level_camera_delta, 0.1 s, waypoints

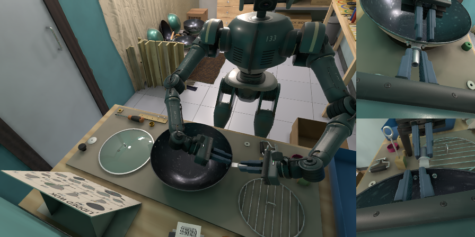R 128 646 423, 91 30 -27, -28 -2 -96, 14. L 181 643 384, -83 43 36, 40 1 92, 14. Base. Camera 748, -7 69 72, 100 10 0

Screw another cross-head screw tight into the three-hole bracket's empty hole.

R501504503444468517501 L500500500502500500486 B500501500
